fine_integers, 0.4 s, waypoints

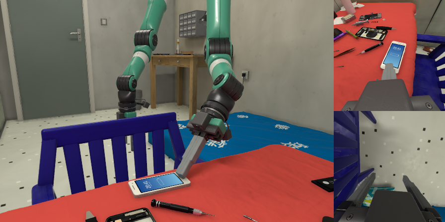R 276 21 413, 0 0 -100, 0 -100 0, 80. L 328 481 512, 71 21 -68, 28 -96 -1, 0. Base. Camera 604 889 759, -49 -84 -22, -86 50 0
27613,2083,41339,-31404,-3,-28,8000,32834,48127,51173,-27426,-3927,-12032,0,0,0,0

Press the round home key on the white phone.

27442,1865,41316,-31418,-3,-10,8000,32851,48103,51798,-27693,-3946,-11691,0,-28,4,0
